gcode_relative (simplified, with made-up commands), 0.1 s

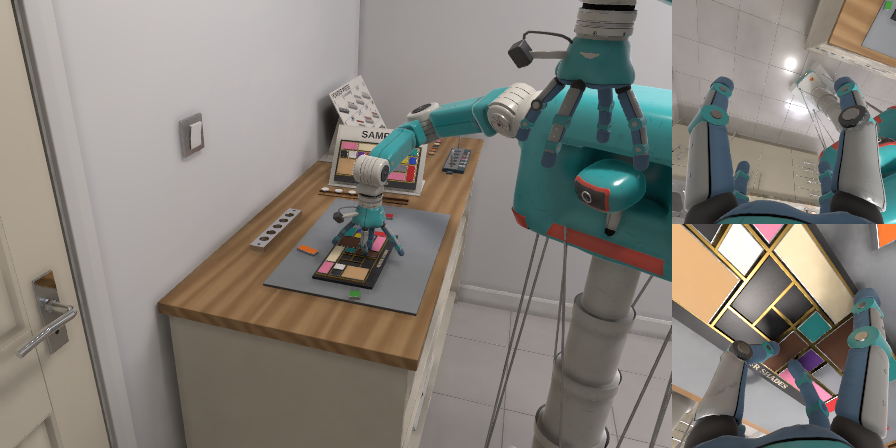R 222 -517 37, 0 -1 -100, -88 -48 0, 17, tips 0 -16 123, 88 0 115, 0 15 122, -88 0 115. L 480 58 501, 0 0 -100, 0 -100 0, 126, tips 0 73 123, 73 0 123, 0 -73 123, -73 0 123. Base. Camera 1136 318 695, -62 -65 -43, -73 69 2

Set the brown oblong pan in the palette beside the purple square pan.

T1 G91 G1 X0.0 Y0.0 Z0.0 A0.0 B0.0 C0.0 S23.1
T1 M100 (ring) -1.0 0.0 -0.4
